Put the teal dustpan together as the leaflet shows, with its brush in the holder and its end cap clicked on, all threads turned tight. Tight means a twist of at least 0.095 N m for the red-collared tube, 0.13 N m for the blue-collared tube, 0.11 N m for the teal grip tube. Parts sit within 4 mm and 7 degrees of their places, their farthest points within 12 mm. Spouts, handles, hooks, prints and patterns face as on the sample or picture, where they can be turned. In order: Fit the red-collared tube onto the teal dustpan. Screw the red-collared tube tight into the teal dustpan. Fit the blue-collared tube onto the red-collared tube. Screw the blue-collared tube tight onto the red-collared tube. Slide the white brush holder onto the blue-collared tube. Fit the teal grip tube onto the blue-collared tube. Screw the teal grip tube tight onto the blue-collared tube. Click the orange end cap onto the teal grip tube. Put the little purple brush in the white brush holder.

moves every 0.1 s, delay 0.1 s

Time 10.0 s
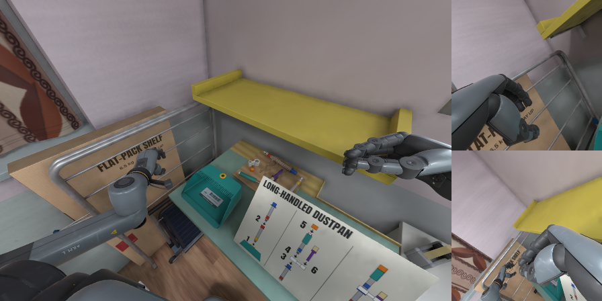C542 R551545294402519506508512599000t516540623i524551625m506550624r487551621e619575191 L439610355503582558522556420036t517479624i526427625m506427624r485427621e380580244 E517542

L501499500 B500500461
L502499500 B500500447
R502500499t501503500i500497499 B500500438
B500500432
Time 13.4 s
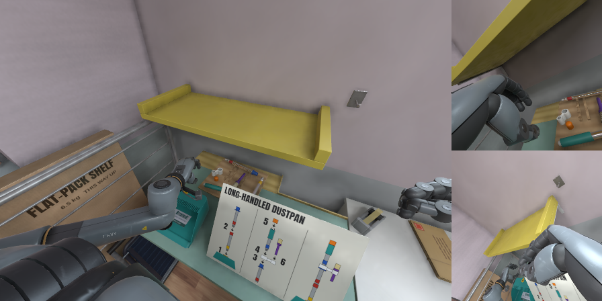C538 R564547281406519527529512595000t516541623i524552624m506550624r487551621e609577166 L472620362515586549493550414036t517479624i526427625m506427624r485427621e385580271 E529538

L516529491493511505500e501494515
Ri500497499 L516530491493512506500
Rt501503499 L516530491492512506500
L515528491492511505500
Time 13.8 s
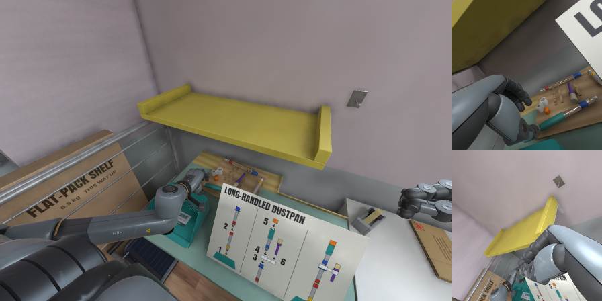C538 R564547281406519527529512595000t516540623i524551625m506550624r487551621e609577166 L479633357515592536474539412036t517479624i526427625m506427624r485427621e387579278 E529538

L514525493494510505500
L511520494495508504500
L508514496496505502500
Rt500502499 L504506498498503501500
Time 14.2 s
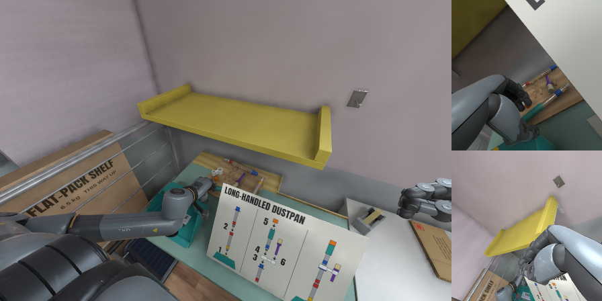C538 R564547281406519527529512595000t517541623i524552625m506550624r487551621e609577166 L484643354513595528461530413036t517479624i526427625m506427624r485427621e389580283 E529538

L501502499
Ri500498499
hold
R500501500 L500501500
R500508501496500503500 L501507499e502504500
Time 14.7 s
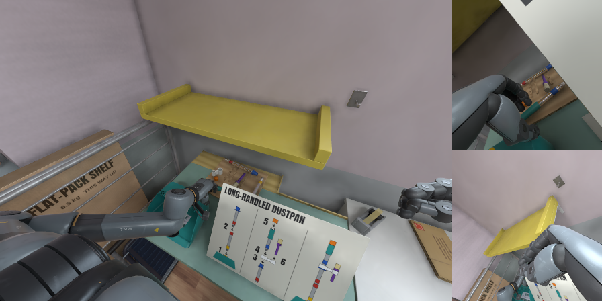C538 R564547281406519527529512595000t516541623i524552625m506550624r487551621e609577166 L484643354513595527460530413036t517479624i526427625m506427624r485427621e389580284 E529538

R499517501492499507500t501503500i500497499 L501515499e504510499
R499527501488499511500 L502520499
R498535502484499513500 L501521499
R497543502479498516500 L494514498
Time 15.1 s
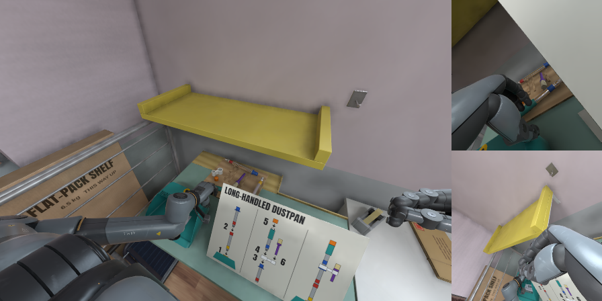C538 R563556281403510523525529592000t516541623i524552625m506550624r487551621e607577164 L485650354513595527460530413036t517479624i526427625m506427624r485427621e391586282 E529538

R496548501477499518500e499492496 L487508497
R494550500475500518500e502488498 L482504497
R492549500474500518500t500502499e505489501 L481501498
R491548500473501518500e507489505 L481500497
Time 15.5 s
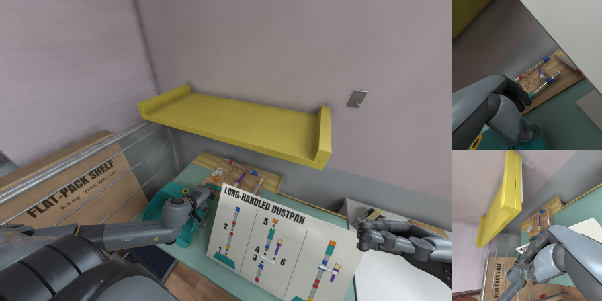C538 R561576281403491521511564576000t516541624i524552625m506550624r487551621e608573164 L479653353513595527460530413036t517479624i526427625m506427624r485427621e388583278 E529538

R489547500472502517500e509488508 L481500498
R486543498471502515500i500498499e511487512 L483501498
R485539497471503514500e511488513 L486499498
R483535497470504513500 L494491498
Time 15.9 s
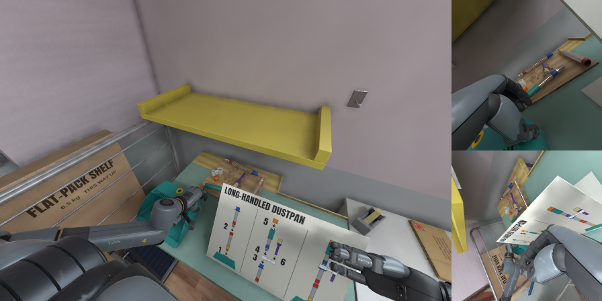C538 R555595281408477531492590542000t516541623i524552625m506550624r487551621e612569168 L471654352513595527460530413036t517479624i526427625m506427624r485427621e385579273 E529538

R482531497469505512500 L504483500t499501500
R481527497469506510500t501502499i500497499 L513478506498499503500
R480523497469507510500 L519478512496500506500
R479520498469509510500 L517485516492502510500
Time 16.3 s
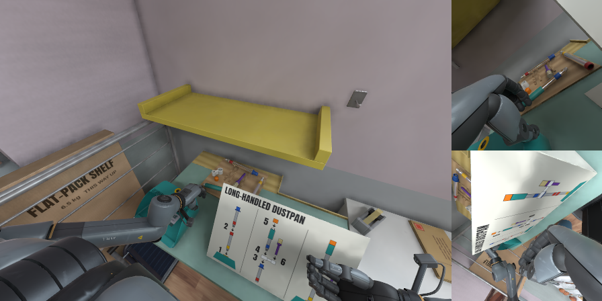C538 R547608280415479548476597499000t516541623i524552625m506550624r487551621e616568175 L474646353510596525460527413036t517480624i526427625m506427624r485427621e386572283 E529538

R478517498470509509500 L512494517488504512500
R478514499470510509500 L507499517487508511500
R478512500470511509500 L504501515486511509500
R478510502471511510500 L505502514486513506500
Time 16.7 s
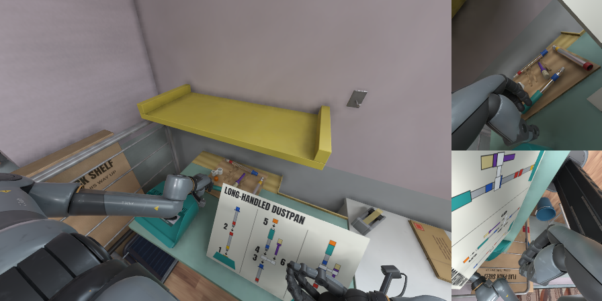C538 R538616280426494567459583462000t516540623i524552624m506550624r487551621e619570182 L478644359495600508449505414036t516480624i526427625m506427624r485427621e393562299 E529538

R478508504471511510500 L508504514487515504500
R478508506471513511500 L513506513488517501500
R478507507472514512500 L518508512490518498500
R478506508472514512500 L523511510492520497500
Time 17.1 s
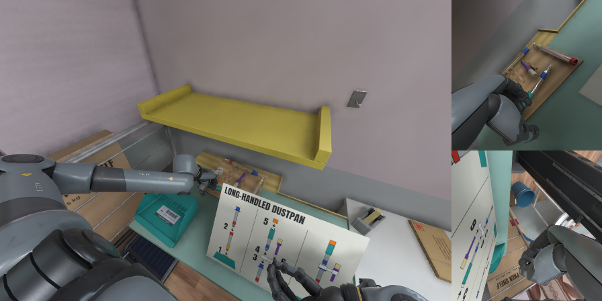C538 R528620282439515577439553441000t516540623i524552624m506550624r487551621e621576193 L482647365490599491430487429036t516480624i526427625m506427624r485427621e399564308 E529538

R478505509472515513500 L527512509493521496500
R479504511473516514500 L532512508495522494500
R479503511474516515500 L536512508497524493500
R479502511475516516500 L540512506499525493500
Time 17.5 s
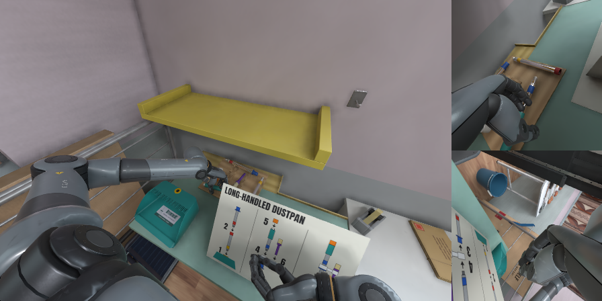C538 R519623287451537579419514444000t516540623i524552624m506550624r487551621e620582204 L495652369493599484411487457036t516480624i526427625m506427624r485427621e410574316 E529538

R480502512476517517500 L544510506501526493500
R481502512477518517500 L544509505503526493500
R482502511478519517500 L545507504504526494500
R482501511479519518500 L544504504505525495500
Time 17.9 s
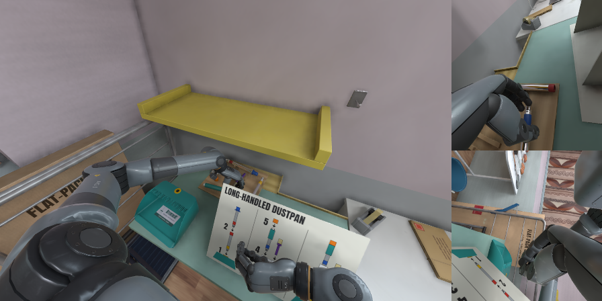C538 R510625292461554574408475469000t516540623i524552624m506550624r487551621e618588212 L514657371498599488400497494036t516480624i526427625m506427624r485427621e429585324 E529538

R483500511480519518500 L543502505506525495500
R484501510480520518500 L540499506506524497500
R484501509481520519500 L535496506506522499500
R485500509482520518500 L526494504505517499500
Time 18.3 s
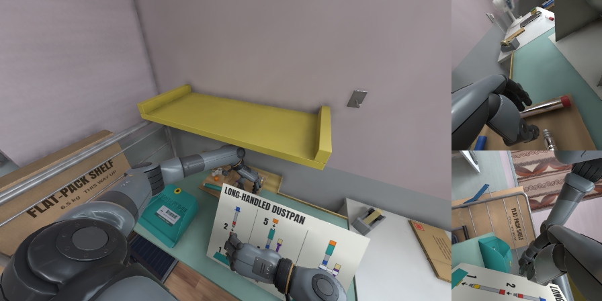C538 R503626296465567566415447508000t516540623i524552624m506550624r487551621e611598214 L532657374500600496405502531036t516480624i526427625m506427624r485427621e451587328 E529538

R487500509483520517500 L517494502504512500500
R489500507486516514500 L508496501502506500500
R492500505490512511500 L502499501501502500500
R496500503495506506500
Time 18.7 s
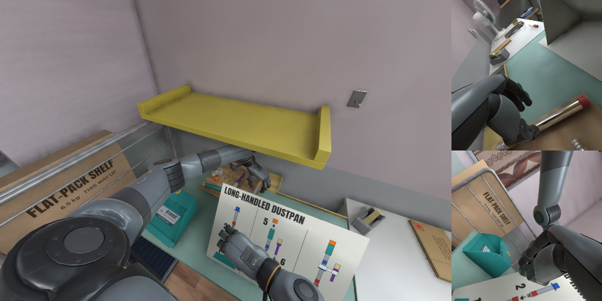C538 R497626300464574558436436542000t516540623i524552624m506550624r487551621e602609212 L539655375501600500411501545036t516480624i526427625m506427624r485427621e458586329 E529538

hold
hold
hold
L495506498500503500500
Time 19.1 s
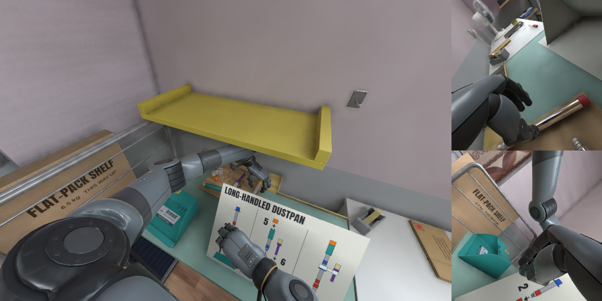C538 R497626300464574557440435546000t516540623i524552624m506550624r487551621e602610211 L539655375500600500411500545036t516480624i526427625m506427624r485427621e458586329 E529538

L492512496500506500500
L494517497499505500500
L497519499
L500518499500501500500
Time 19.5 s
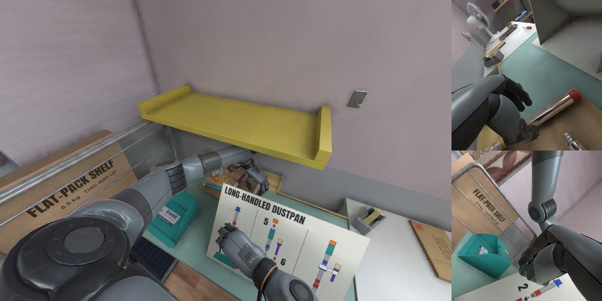C538 R497626300464574557440435546000t516540623i524552624m506550624r487551621e602610211 L536661374500600499414501551036t516480624i526427625m506427624r485427621e461588328 E529538

L500515500
L500508500
hold
R500500500 Lt500499500
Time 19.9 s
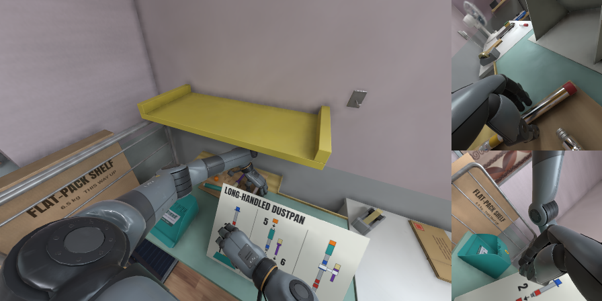C538 R497626300464574557440435546000t516540623i524552624m506550624r487551621e602610211 L536666374500600500414500551036t516480624i526427625m506427624r485427621e463589327 E529538

Lt501500500
hold
L500503500
hold
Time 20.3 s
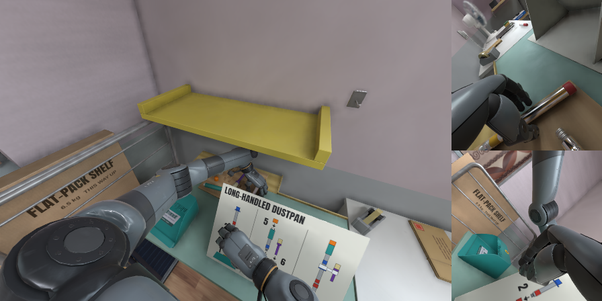C538 R497626300464574557440435546000t516540623i524552624m506550624r487551621e602610211 L536666374500600500414500551036t517479624i526427625m506427624r485427621e463589327 E529538

L500503499
hold
hold
L500503500500501500500t500497500i500502500m500503500r500503500
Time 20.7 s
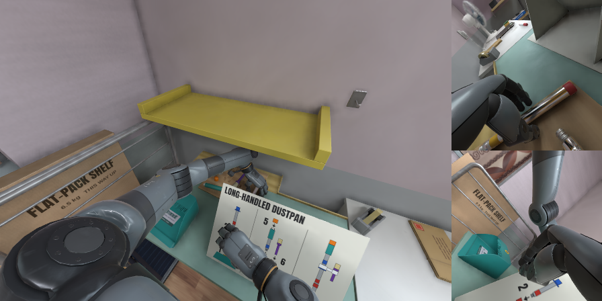C538 R497626300464574557440435546000t516540623i524552624m506550624r487551621e602610211 L537666374500600500414500551036t517480624i526427625m506427624r485427621e463589327 E529538

L500502499t500495500i500504500m500505500r500505500
Li500504500m500505500r500505500
L500502500499499500500t500495500i500504500m500505500r500505500
Lt500495500i500504500m500505500r500505500
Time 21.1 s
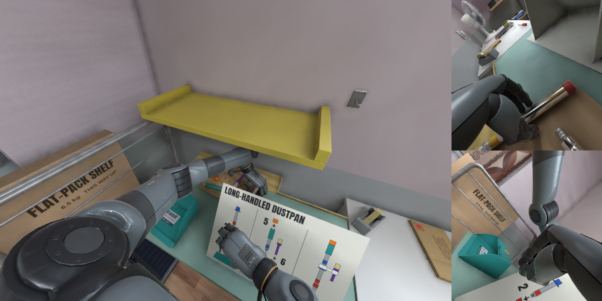C538 R497626300464574557440435546000t516540623i524552624m506550624r487551621e602610211 L536666374500600500415499552030t517478624i526431625m506432624r486432621e464589327 E529538

Lt500495500i500504500m500505500r500505500
Lt500494500i500505500m500505500r500505500
Lt500493499i500505500m500505500r500505500
Lt500492499i500505500m500505500r500505500
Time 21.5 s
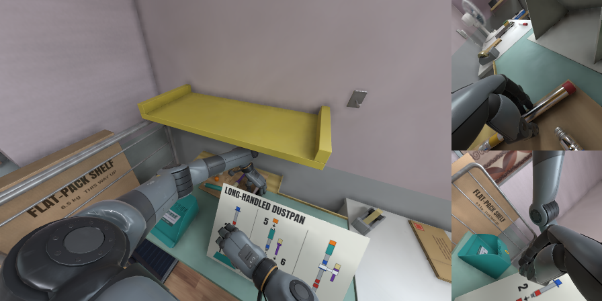C538 R497626300464574557440435546000t516540623i524552624m506550624r487551621e602610211 L536666375499600500414499551022t517476624i525436625m506438625r486438621e464589327 E529538

Lt500492499i500505500m500501500r500505500
L502502498i500505500m500499500r500506500
L503502497t501492500i500505500r501506500
Lt501496499i500501500m500501500r500501499
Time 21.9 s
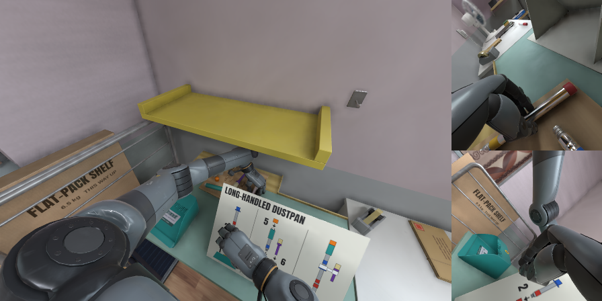C538 R497626300464574557440435546000t516540623i524552624m506550624r487551621e602610211 L537666374499600500414499551017t516474624i525442625m506440625r487444622e464589327 E529538

L502502498t501489497i500503499m500503499r500502499
L501501498t502482494i500506497m500505498r500503499
L501498499t502478494i499508497m500505498r500503499e497496502
L500489500t502481494i499509496r500504498
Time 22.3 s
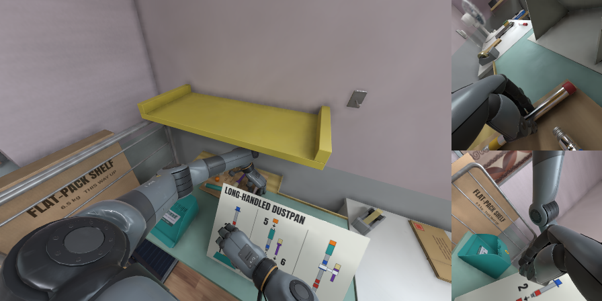C538 R497626300464574557440435546000t516540623i524552624m506550624r487551621e602610211 L537666374499600500414500551013t517471623i525442625m506442624r487444622e463589327 E529538

L500481500t502483495i499511496
L500479500
L500480500t501483495
L500487500
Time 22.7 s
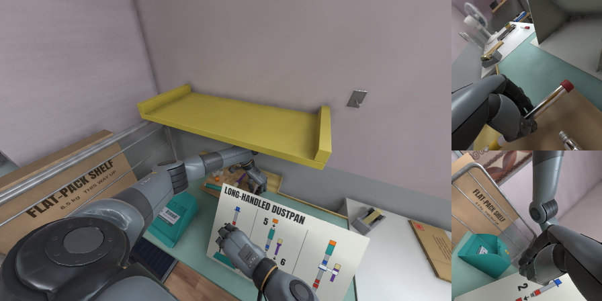C538 R497626300464574557440435546000t516540623i524552624m506550624r487551621e602610211 L537658374500600500414500551012t517470623i525441625m506442624r487444621e459586329 E529538

R500500500 L499496500
L500500500
hold
L500500499500499499500
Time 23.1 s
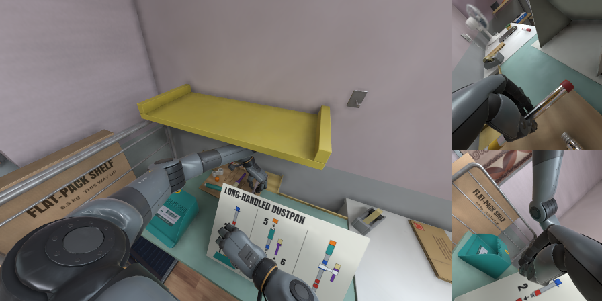C538 R497626300464574557440435546000t516540623i524552624m506550624r487551621e602610211 L537656374500600500414500551012t517470623i525441625m506442624r487444621e458586329 E529538

L494500500499494496500
L487500502497488493500
L480498504496483491500
L476496505495479489500
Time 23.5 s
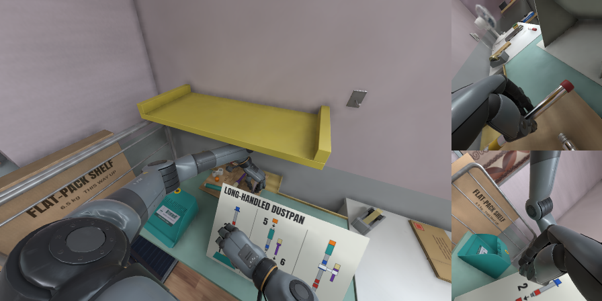C538 R497626300464574557440435546000t516540623i524552624m506550624r487551621e601610211 L534656374507600497409508540012t517470623i525441625m506442624r487444621e447588327 E529538

L474493505494477488500
R500500499500501500500 L473490504494477488500e453501484
L473488505494478489500
L472486505493478489500
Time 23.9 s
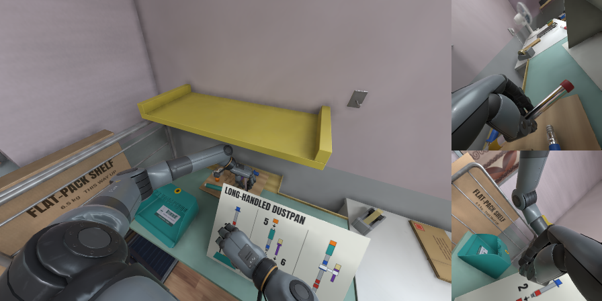C538 R497626300464574557440435547000t516540623i524552624m506550624r487551621e601610211 L523652376526597494404526506012t517470623i525441625m506442624r487444621e427589320 E529538

L471483505493477488500
L471480505492478488500
R500500500 L470477505491479488500
L469475506491479488500
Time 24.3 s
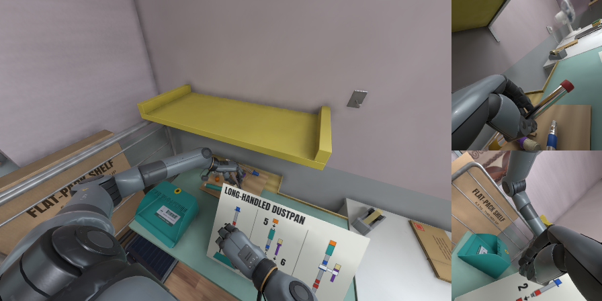C538 R497626300464574557440435547000t516540623i524552624m506550624r487551621e601610211 L511644379544590495414541471012t517470623i525441625m506442624r487444621e411586311 E529538

L468474505491479487500t500483495r500503499e469484478
L468474504491480486500
L467475503491480486500
L469477502491482487500
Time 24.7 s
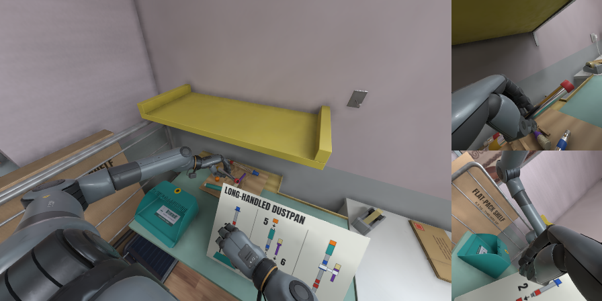C538 R497626300464574557440435547000t516540623i524552624m506550624r487551621e602610211 L498632381562579500437550440012t516470623i525441625m506442624r487444621e398580300 E529538

Re505494507 L482486500494489491500
R500499500e511488515 L495496500
Re513485519
R501500502e512483521
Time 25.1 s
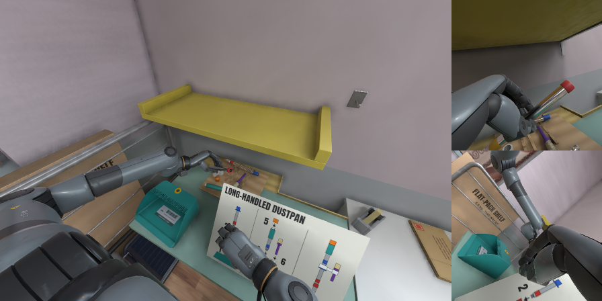C538 R497626300464574557440435546000t516540623i524552624m506550624r487551621e604608214 L491627381569572504451551429012t516470623i525441625m506442624r487444621e395579296 E529538

Re512481522
Re512479524
R495499503e506483526 L491495498498495496500
R490499511500499499500 L478487498494487489500
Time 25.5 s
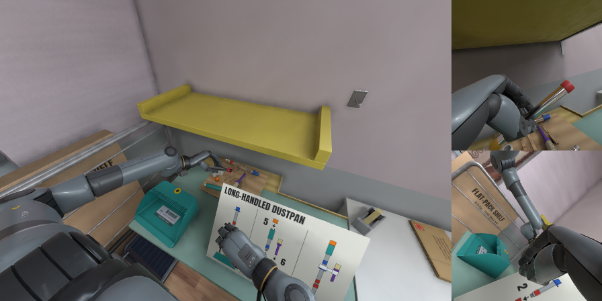C538 R497626300464574557440435547000t516540623i524552624m506550624r487551621e609598226 L491626381570572504452551429012t516470623i525441625m506442624r487444621e394579295 E529538

R481499519500499497500 L468483496492483485500
R474500525499500496500 L465483494492482483500e487513458
R469501530499501496500 L465484492492482482500e491518454
R467503534500502496500 L464486491492483481500
